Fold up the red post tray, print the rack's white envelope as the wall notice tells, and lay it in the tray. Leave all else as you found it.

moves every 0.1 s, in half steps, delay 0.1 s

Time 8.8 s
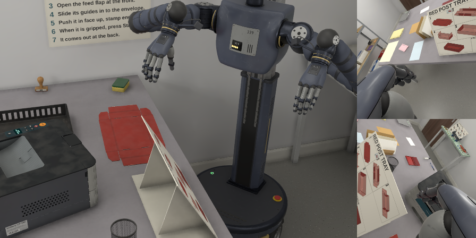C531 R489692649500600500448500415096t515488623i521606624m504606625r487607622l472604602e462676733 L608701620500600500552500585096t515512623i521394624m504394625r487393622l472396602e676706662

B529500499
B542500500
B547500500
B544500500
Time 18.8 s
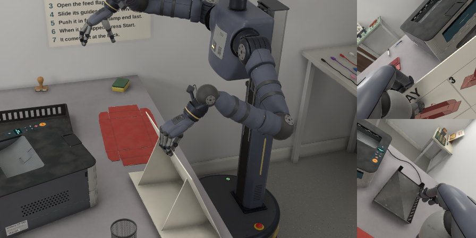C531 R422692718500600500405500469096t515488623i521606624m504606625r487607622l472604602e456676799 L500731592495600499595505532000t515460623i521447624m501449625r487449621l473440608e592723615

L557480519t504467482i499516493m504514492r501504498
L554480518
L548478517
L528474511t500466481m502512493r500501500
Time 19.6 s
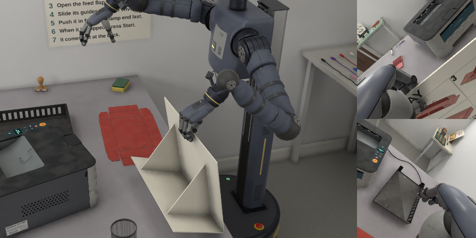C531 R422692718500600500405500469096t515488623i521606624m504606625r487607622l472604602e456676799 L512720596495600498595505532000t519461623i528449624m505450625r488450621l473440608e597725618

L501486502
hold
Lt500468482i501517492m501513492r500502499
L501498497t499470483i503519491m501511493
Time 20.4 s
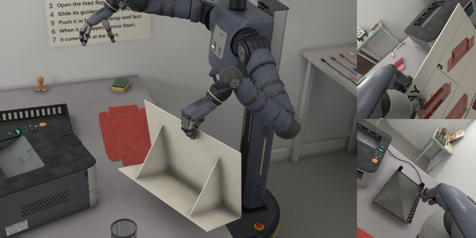C531 R422692718500600500405500469096t515488623i521606624m504606625r487607622l472604602e456676799 L516718590495600498596505526000t521456622i520444625m503453624r488453619l473440608e597723617

L536498433500518500500
L536498433500520500500t492472484m501509495
L534498434500520500500
L534496434500518500500
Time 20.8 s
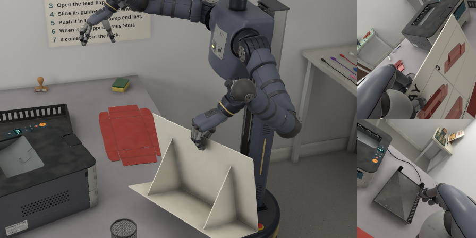C531 R422692718500600500405500469096t515488623i521606624m504606625r487607622l472604602e456676799 L523718576495600500599505513000t521456622i519444625m503454623r488453619l473440608e597721616

L534496434497518499500t491472484i500523489m502509494
L534496434497518499500
L534498434500518500500t490472484m502509494
L532502438500518500500t489472484m500507496
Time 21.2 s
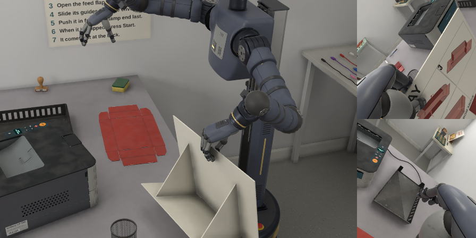C531 R422692718500600500405500469096t515488623i521606624m504606625r487607622l472604602e456676799 L531718560494600501600506497000t521457622i521444625m505453624r488453619l473440608e596711611

L519520462
L507538489t489472484m501509495
L501542502t489472484m500509495
L496530500m501511494
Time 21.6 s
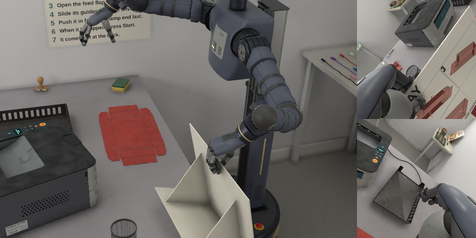C531 R422692718500600500405500469096t515488623i521606624m504606625r487607622l472604602e456676799 L534725555495600501600505493000t519457622i521444625m504451625r488453619l473440608e595711611

L478522495
L458516489
L446514485m503515490r500502499e480468484
L442516482
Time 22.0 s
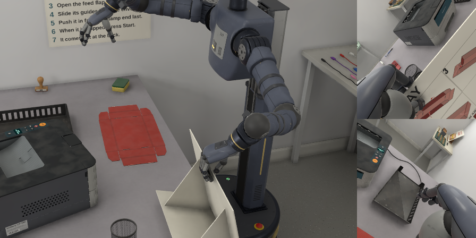C531 R422692718500600500405500469096t515488623i521606624m504606625r487607622l472604602e456676799 L526730552495600501600505493000t518457623i521445625m502450625r488452620l473440608e592708609

L447518484498500501500
L453518485m501513492
L457522484i499521490m500512494
L462522484
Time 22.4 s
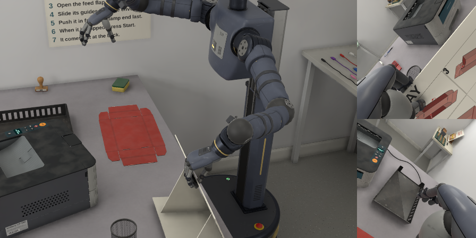C531 R422692719500600500405500469096t515488623i521606624m504606625r487607622l472604602e456676799 L516733549497600500600503493000t518459623i520445625m506451625r488453620l472440608e584704606

L475518490i499520490m499510494r501502499
Lt491469483i500520491m497507496
Li499520491m499510494
Lm503514490
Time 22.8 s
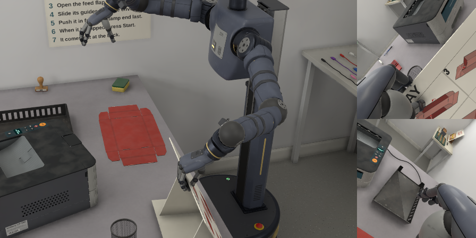C531 R422692719500600500405500469096t515488623i521606624m504606625r487607622l472604602e456676799 L513734548498600500600502494000t517459623i519445624m502451625r488452620l472440608e581704606

L501500497500500500500
hold
L496504498t491470484m502513492r500503498
Lm501512493
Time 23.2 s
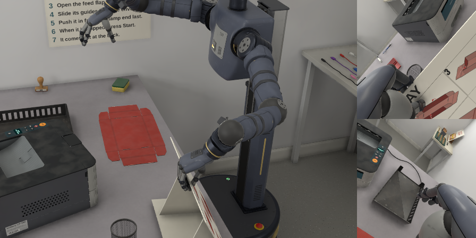C531 R422692718500600500405500469096t515488623i521606624m504606625r487607622l472604602e456676799 L513734548500600501600500495000t518459623i522445625m504451625r488452620l472440608e580703605

hold
Lm502513492
hold
L499500498500500500500
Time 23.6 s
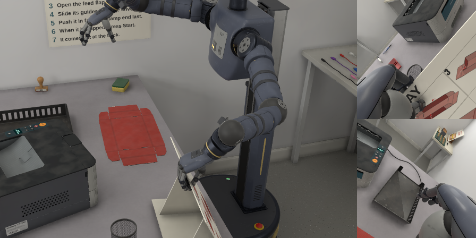C531 R422692718500600500405500469096t515488623i521606624m504606625r487607622l472604602e456676799 L513733548500600501600500495000t518459623i522445625m503451625r488452620l472440608e580704605

hold
Lm502514491r501504498
hold
Lt494471485i497519491m502513492
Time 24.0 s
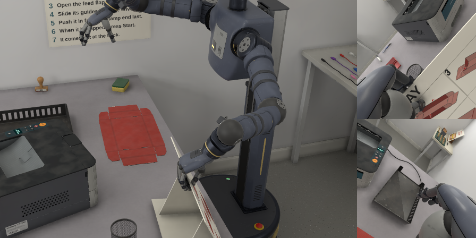C531 R422692718500600500405500469096t515488623i521606624m504606625r487607622l472604602e456676799 L513733548501600502600499495000t518459623i522445625m504451625r488452620l472440608e579703605

L500502500t495486494i498509496m500507496r500502499
Lt499500500i499500500m499500500r499500500
Lt500502500i500498500m500498500r500498500l500498500
Lt500503500i501498500m500497500r500497500l500497500
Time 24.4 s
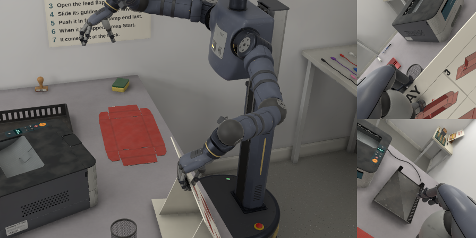C531 R422692718500600500405500469096t515488623i521606624m504606625r487607622l472604602e456676799 L513733548501600501600499495000t518460623i522443625m503449626r488451620l472439608e580703605

L500502500t499503500i501497500m500497500r500496500l500495500
Lt498509501i500492500m500488500r500489501l500491500
Lt498518501i500482500m500479500r500483501l500487501
Lt498520501i499477499m501484499r500481501l499483501
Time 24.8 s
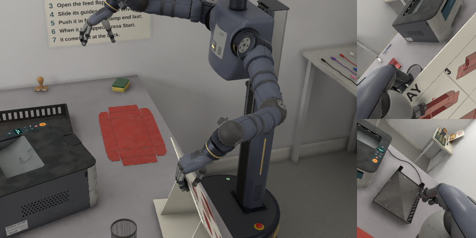C531 R422692718500600500405500469096t515488623i521606624m504606625r487607622l472604602e456676799 L513734548500600501600500495021t517471624i522433625m503436626r488439621l472429609e580704605

Lt499513500i499479498m501486499l500489500
Lt499506500i498486498r500490500l501497500
Li499502500m500495500r500494500
Li500509501
